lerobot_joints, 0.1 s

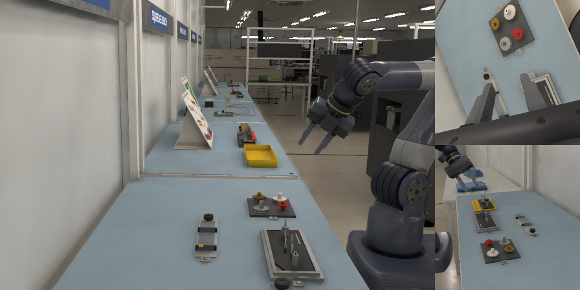R joints -28 -24 115 -32 77 -48, 298 0 241, 44 -35 -83, -87 7 -49, 40. Torso joints 434. Camera 454 1160 481, 8 -98 -21, -100 -8 2
{"j1.pos": -28.5, "j2.pos": -23.9, "j3.pos": 114.5, "j4.pos": -31.7, "j5.pos": 76.8, "j6.pos": -48.4, "grip.pos": 36, "t1.pos": 434.4}

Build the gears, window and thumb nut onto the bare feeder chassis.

{"j1.pos": -22.6, "j2.pos": -21.6, "j3.pos": 112.5, "j4.pos": -24.7, "j5.pos": 76.5, "j6.pos": -34.8, "grip.pos": 36, "t1.pos": 434.4}
